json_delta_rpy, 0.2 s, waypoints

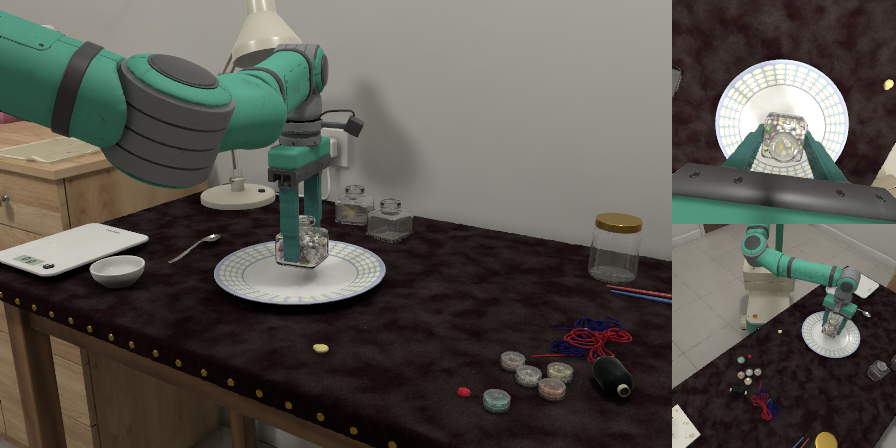R 636 304 59, 0 0 -100, -56 -83 0, 67. Camera 487 -673 419, 19 93 -31, 98 -21 -1

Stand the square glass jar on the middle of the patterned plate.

{"arm": {"position": {"x": -2.4, "y": 3.4, "z": -12.8}, "rotation": {"roll": 0.1, "pitch": 0.0, "yaw": 0.0}, "grip": 0.41}}
